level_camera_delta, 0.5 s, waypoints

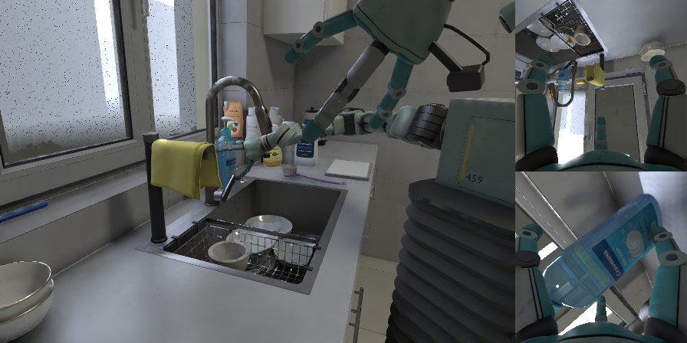R -101 299 1181, -84 44 33, -12 43 -89, 142, tips 0 -92 141, 71 41 146, -83 48 139. L 90 23 398, -46 74 48, -37 33 -87, 142, tips 0 82 147, 71 -42 147, -71 -41 147. Camera 635, 0 28 96, 100 -2 0

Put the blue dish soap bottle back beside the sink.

R528494490500500500499t500500500i500500501m500500500 L500500500t500500500i500500500m500500500
